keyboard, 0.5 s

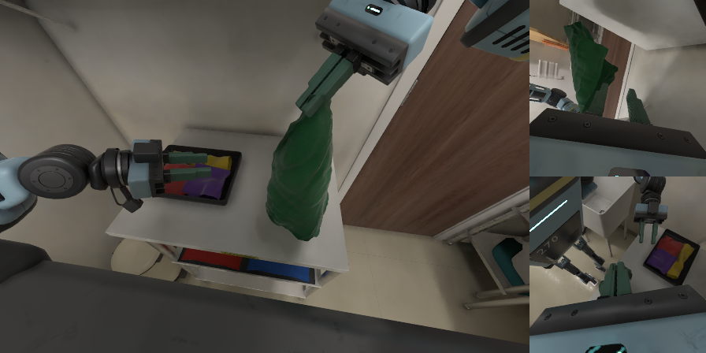R 60 119 232, -63 70 -33, -58 -16 80, 2. L -130 268 260, 89 31 35, -37 -1 93, 34. Base. Head 8 50. Camera 517, 0 76 65, 100 0 0

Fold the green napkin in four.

R> a2 f4 s1 k11 e8 j5 x1
